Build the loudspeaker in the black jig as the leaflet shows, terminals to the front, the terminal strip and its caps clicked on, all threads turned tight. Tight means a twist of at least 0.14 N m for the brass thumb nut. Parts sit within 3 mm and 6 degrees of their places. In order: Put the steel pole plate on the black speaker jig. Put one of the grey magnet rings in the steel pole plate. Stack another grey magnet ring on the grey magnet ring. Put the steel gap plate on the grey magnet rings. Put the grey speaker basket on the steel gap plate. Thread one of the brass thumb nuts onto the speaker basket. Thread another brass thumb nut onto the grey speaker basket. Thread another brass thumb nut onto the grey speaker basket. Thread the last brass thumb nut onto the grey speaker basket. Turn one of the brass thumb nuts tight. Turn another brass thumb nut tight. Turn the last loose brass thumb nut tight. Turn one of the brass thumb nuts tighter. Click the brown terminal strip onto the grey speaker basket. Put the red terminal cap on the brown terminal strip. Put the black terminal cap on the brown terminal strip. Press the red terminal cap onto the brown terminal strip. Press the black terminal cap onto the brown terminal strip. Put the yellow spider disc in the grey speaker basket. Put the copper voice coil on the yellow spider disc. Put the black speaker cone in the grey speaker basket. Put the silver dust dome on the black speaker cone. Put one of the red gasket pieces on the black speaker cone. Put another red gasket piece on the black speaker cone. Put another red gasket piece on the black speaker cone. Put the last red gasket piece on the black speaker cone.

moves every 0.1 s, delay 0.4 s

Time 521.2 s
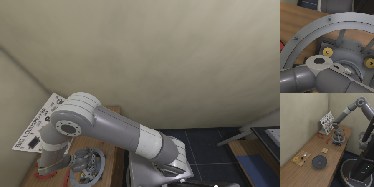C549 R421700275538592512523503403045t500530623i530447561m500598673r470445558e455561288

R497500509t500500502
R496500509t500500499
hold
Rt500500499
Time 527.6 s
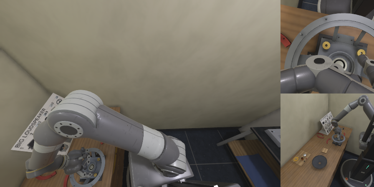C549 R419687273537592512520505402017t500529622i530447561m500570682r470445558e462553285

Rt500500502
Rt500501502
R500500500t500500499
Rt500494510m500502497
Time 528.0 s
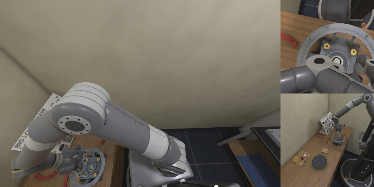C549 R418674273537592512520505402016t500530622i530447561m500570682r470445558e467548284

Rt500486525m500505496
Rt500484526m500504497
Rt500482523m500500498
Rt500483516
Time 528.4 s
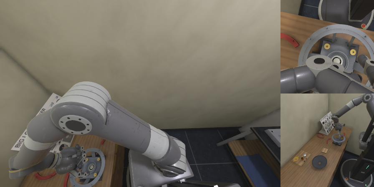C549 R419674273537592512520505402016t500530623i530447561m500569682r470445558e467548284

Rt500483511
Rt500484509
Rt500483507
Rt500483506
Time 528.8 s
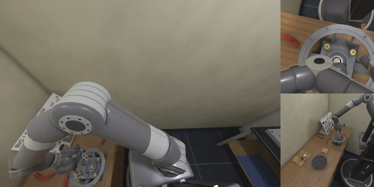C549 R419674273537592512520505402035t500513652i530447561m500571679r470445558e467548284

Rt500483505
Rt500482504
Rt500482504
Rt500482503
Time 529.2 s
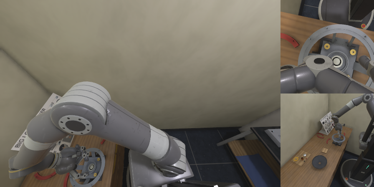C549 R419674273537592512520505402054t500493663i530447561m500571678r470445558e467548284

Rt500484502
Rt500489501 B495500505
B486500513
B477500523
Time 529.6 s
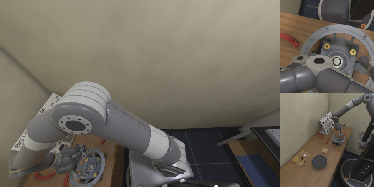C549 R419674273537592512520505402077t500470669i530447561m500571678r470445558e467548284

B469499532
R500500498 B461499540
B453498545
B446497552
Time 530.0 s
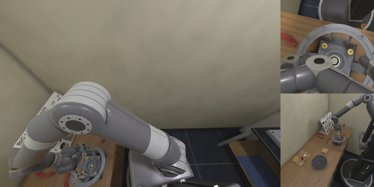C549 R419674273537592512520505402087t500460670i530447561m500571678r470445558e467548281

B441497557
B437497560
B434496563
B432496567
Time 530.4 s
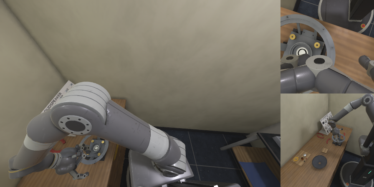C549 R419674272538592512520505402087t500460670i530447561m500571678r470445558e467548279

B431496566
B432496566
B433496564
B436496561
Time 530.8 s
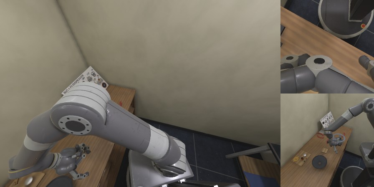C549 R419674272538592512520505402087t500460670i530447561m500571678r470445558e467548278

B440496557
B446497552
B452497545
B459498539
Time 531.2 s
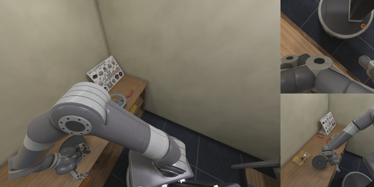C549 R419674273538592512520505402087t500460670i530447561m500571678r470445558e467548279

B467498530
B476499522
B485499513
R500500503 B494499507
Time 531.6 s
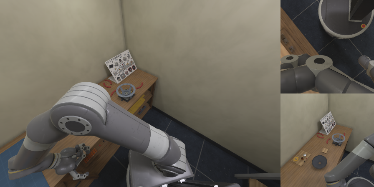C549 R418674273537592513520505402087t500460670i530447561m500571678r470445558e467548284

B504499509
B517499519
B530500534
R500500501 B541501549
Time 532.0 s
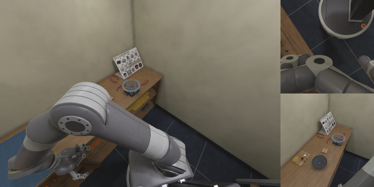C549 R418674273537592513520505402087t500460670i530447561m500571678r470445558e467548284

B550502558
B557503564
R500500500 B562504568
B563504569
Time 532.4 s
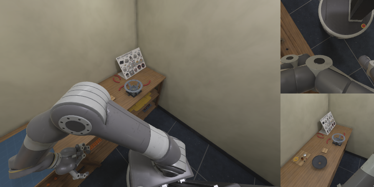C549 R418674273537592512520505402087t500460670i530447561m500571678r470445558e466548285

B561504566
B557504561
B550503554
R500500500 B540503543
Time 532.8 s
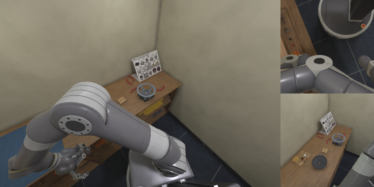C549 R418674272537592512520505402087t500460670i530447561m500571678r470445558e467548284

B529502531
R501500499 B517501515
R501500501
hold
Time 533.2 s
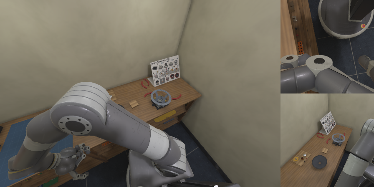C549 R419674272537592512520505402087t500460670i530447561m500571678r470445558e466548284

hold
hold
hold
Rm500484501 B500500500
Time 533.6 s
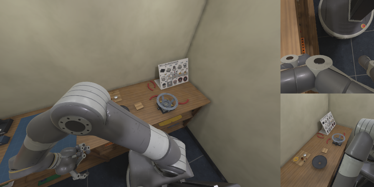C549 R419674273537592512520505402087t500460670i530447561m500571678r470445558e467548284

Rm500481502
Rm500481501
Rm500481499
Rm500482499
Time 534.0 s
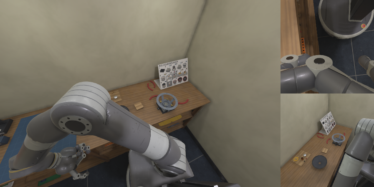C549 R419674273537592512520505402087t500460670i530447561m500570678r470445558e467548284

Rm500482498
Rm500482497
Rm500482496
Rm500483495
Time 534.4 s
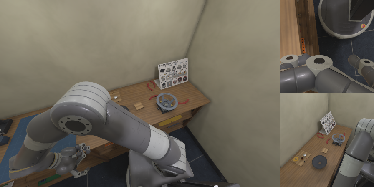C549 R419674273537592512520505402061t500460670i530447561m500544679r470445558e467548284

Rm500485495
Rm500486496
Rm500488496
R500500502m500488496
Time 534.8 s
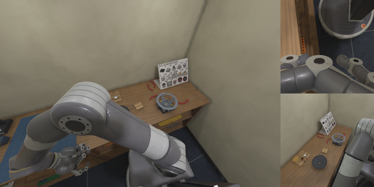C549 R419674273537592512520505402039t500460670i530447561m500522675r470445558e467548284

R500501514501501502500m500489496
R500503529502503504500
R500505542502504506500m500496499
R500506550503505508500
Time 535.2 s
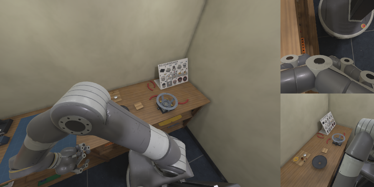C549 R419674273537592512520505402020t500460670i530447561m500503669r470445558e467548284

R500506554504506509500
R500506554503506508500
R499506554503505508500
R499506555503505509500
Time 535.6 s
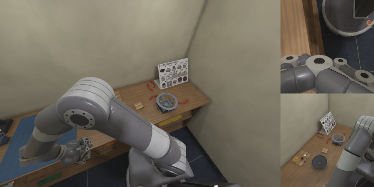C549 R418676290530594514514510401013t500460670i530447561m500496667r470445558e471546290

R500506554503505509500
R500506554503505509500
R499506554503506509500
R499506554503506509500
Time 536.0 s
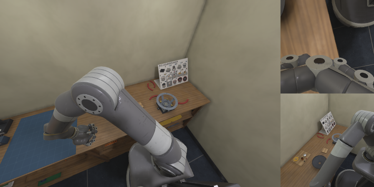C549 R418679311521596515505515401013t500460670i530447561m500496667r470445558e476544297

R499506554503505509500
R500507554502505509500e505506518
R500507554502506509500
R499506554502506509500
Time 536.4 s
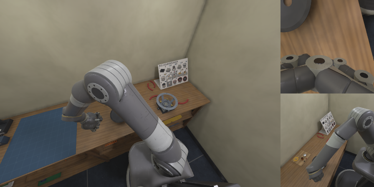C549 R417682338509598518493519402013t500460670i530447561m500496667r470445558e479545306

R499506555502505509500
R499507555502505509500
R499507554502505509500
R499507554501505510500
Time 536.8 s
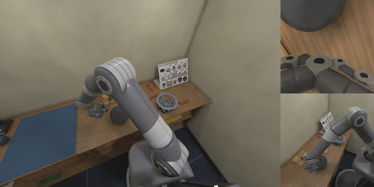C549 R417685359500598520483520403013t500460670i530447561m500496667r470445558e482549315

R499506554501506510500
R500507554501506509500
R499507554501505509500
R499507554501505510500
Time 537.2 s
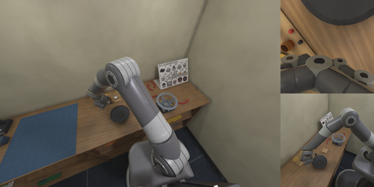C549 R416688386487597523472518406013t500460670i530447561m500496667r470445558e486556328

R499507554500505510500
R499507554500505510500
R499511552500505510500
R499515547500505509500
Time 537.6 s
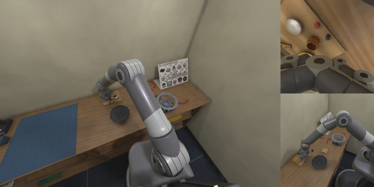C549 R416691410477594525462515409013t500460670i530447561m500496667r470445558e491566341

R499520531500503506500
R498522514501501503500
R498515503
hold
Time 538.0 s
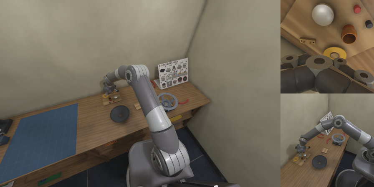C549 R416696433467591526453508412013t500460670i530447561m500496667r470445558e497582354

hold
hold
hold
hold
